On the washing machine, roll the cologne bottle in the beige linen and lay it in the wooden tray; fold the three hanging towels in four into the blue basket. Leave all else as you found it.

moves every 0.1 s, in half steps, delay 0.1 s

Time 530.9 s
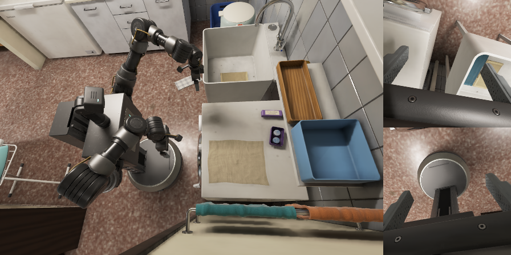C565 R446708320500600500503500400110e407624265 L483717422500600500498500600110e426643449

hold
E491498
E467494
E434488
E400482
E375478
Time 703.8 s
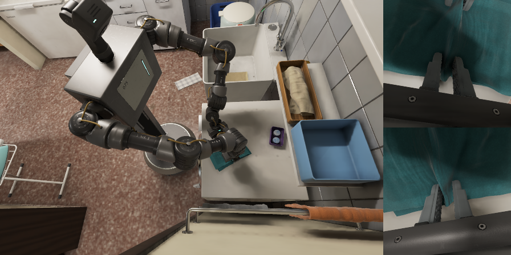C565 R528758314501600500590499544017e477659296 L517756335525582448410500456017e521667422

R499506498501500502496
L503504501502500499496
R499506498500500500497
L501504502500500500497
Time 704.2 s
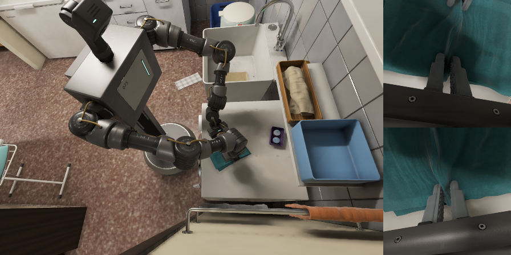C565 R528757314500600500590500544012e477659296 L517756335525582448410500456010e521667423

hold
L501504502501502502497
R499506498499500503497
hold
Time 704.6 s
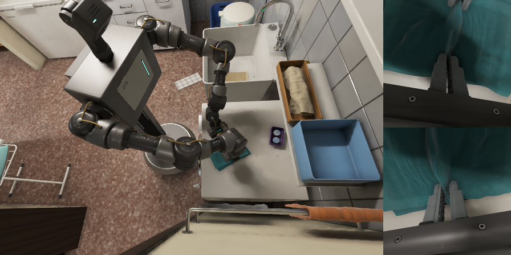C565 R528757314501600500590499544010e477659295 L517756335525581448410500456004e521667423

R499506498 L500504500502500499500
R499506498500500500500
L500504500502500499506
hold
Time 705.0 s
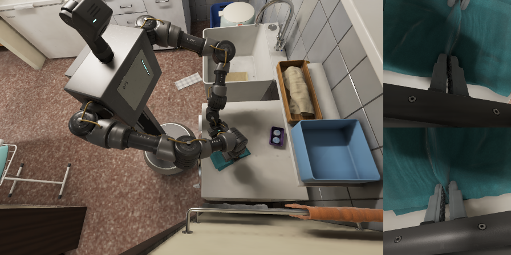C565 R528757314500600500590500544008e477659296 L517756335525582448410500457004e521667422

hold
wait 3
R501500497 L503498501
R503490497500500500500 L504490500
R506476498501500497500 L506476499502500499500
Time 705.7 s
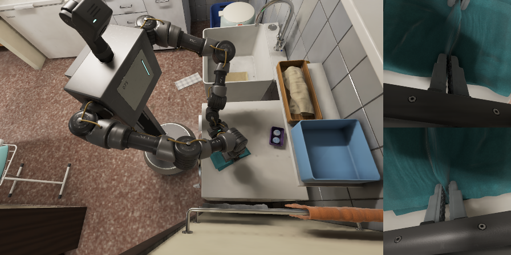C565 R528757314500600500590500544008e477658296 L517756335525582448410500457005e521666422

R508462499503500497500 L508462499503500497500e508464492
R510450498502500495497 L510448498502500495500
R512444497502500495500 L513442499504500494500
R514440498504500494500 L513442499504500494500
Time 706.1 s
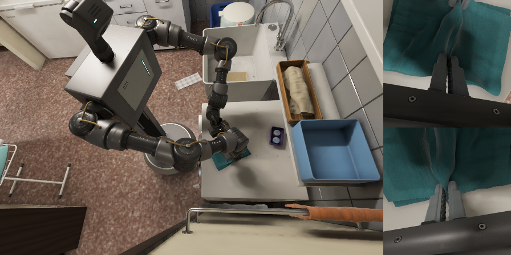C565 R529751313502600501590497544006e477654292 L519750335527582449410502457004e522661422

R517442499504500494500 L516442497504500494500
R518446497504500494500 L518448497504500494500
R518454497502502495500 L521454498504500494500
R520460496502504495506 L523462499501502493500
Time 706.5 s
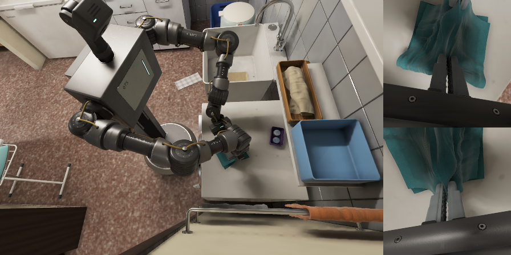C565 R532740313506600503590493543005e476647288 L522739334530582451410507457004e523652421

R524464496501508493500e504476498 L530464498501506493500
R533468495501512493500e501478506 L542466497501514493500
R536470493501518491500 L553466497503520492500e509466520
R542468491502524490500 L562468497501524493500e507470525
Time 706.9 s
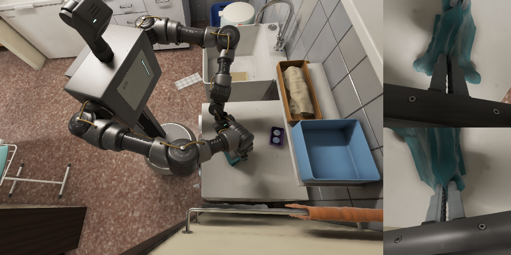C565 R537733312510599504591489539006e476642288 L528731334531581451409511461004e524647422

R544468490502528490500 L566468496501526493500
R542474491503528492500 L566474496501528493500
R542474491501528493500 L566474496503528492500
R540478492501526493500 L558478497501526493500
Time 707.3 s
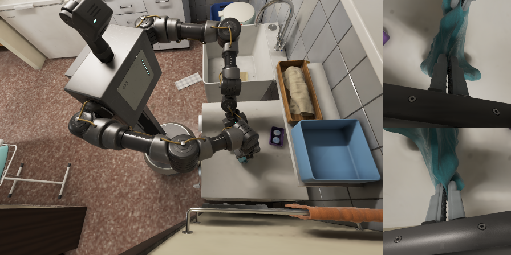C565 R545727310517599503596483523005e477640291 L540726333527580447404516477004e525641426

R534482492502522495500 L549480498501522493500
R524486494502516495500 L537486500500518496500
R515490496501512497500 L525490498501512497500
R507494497499508498500 L513496499
